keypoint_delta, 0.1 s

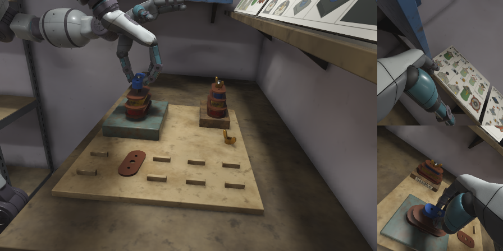R -123 193 692, 0 100 1, 100 0 -4, 22, tips 22 36 153, 31 78 154, 6 80 154. L -74 28 920, 70 -8 -71, -65 34 -68, 119, tips 21 13 152, 30 -130 154, 6 -130 154. Camera 350, 3 43 90, 100 -7 0

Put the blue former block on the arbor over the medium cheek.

R498500503519500495489500495t504536486i499476491m500487495 L500500500
